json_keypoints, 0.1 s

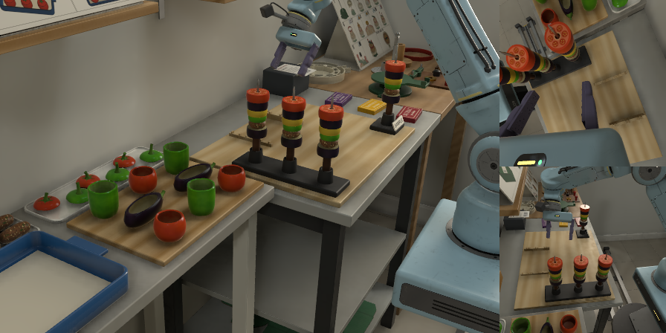R 602 -106 234, 14 60 -79, 97 -23 -1, 72. Camera -20 1098 636, 45 -78 -45, -86 -51 2
{"arm": {"points": [585.9, -177.6, 328.7, 557.6, -94.9, 234.6, 646.7, -116.2, 233.7]}}

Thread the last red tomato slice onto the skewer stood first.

{"arm": {"points": [584.8, -185.5, 334.8, 556.4, -102.9, 240.6, 645.6, -124.1, 239.7]}}
